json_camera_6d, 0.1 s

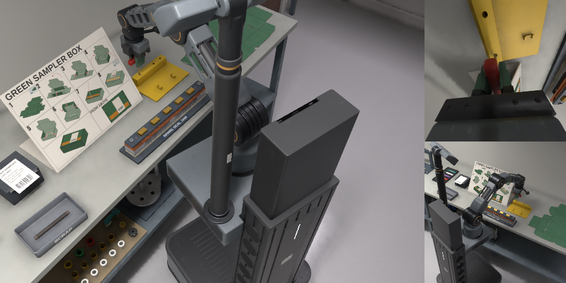R -277 -300 1602, -2 64 77, 78 49 -39, 17. Base. Camera 1168, 2 -63 -77
{"arm": {"position": [-0.277, -0.300, 1.602], "rotation": [0.624, -0.595, 0.507, 0.782, 0.490, -0.386], "gripper": 0.017}, "base": [0.000, 0.000, 0.000]}

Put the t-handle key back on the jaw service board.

{"arm": {"position": [-0.277, -0.297, 1.605], "rotation": [0.624, -0.595, 0.507, 0.782, 0.490, -0.386], "gripper": 0.035}, "base": [0.000, 0.000, 0.000]}
